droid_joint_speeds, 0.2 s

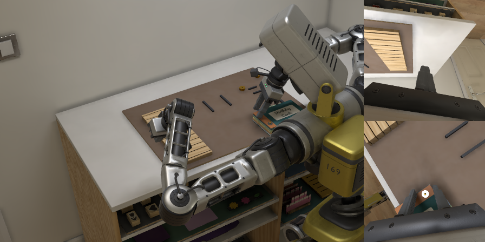R joints 104 55 -105 128 -94 58 19, 394 -116 61, 25 35 -90, 82 -57 0, 41. L joints 58 85 -35 132 77 -83 27, 410 330 169, 60 0 -80, 25 95 19, 0. Torso joints 312. Base. Camera -652 1076 1172, 63 -50 -59, -65 -76 -5

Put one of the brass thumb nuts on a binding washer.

[0.07, 0.02, 0.08, -0.16, 0.19, 0.11, -0.04, 0.63, 0.00, -0.01, 0.00, 0.00, 0.00, 0.00, 0.00, 1.00, 0.000, 0.000, 0.000, 0.00]
